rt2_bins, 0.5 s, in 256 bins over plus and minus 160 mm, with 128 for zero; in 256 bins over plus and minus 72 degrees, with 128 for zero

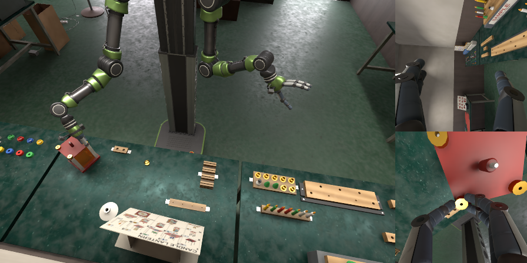R 557 -415 185, -1 -1 -100, -60 -80 1, 16, tips 0 -18 145, 12 14 146, -12 16 146. L 340 664 512, 49 86 -14, -8 -12 -99, 126, tips 0 75 145, 12 -74 147, -12 -74 147. Base. Camera 1081 280 1176, -58 -6 -81, -14 99 3

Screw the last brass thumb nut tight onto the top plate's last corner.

0 129 128 128 128 128 83 252 128 128 128 128 128 128 128 128 128 128 128 128 128 128 128 0 128 128 128 128 128 128 128 128 128 128 128 128
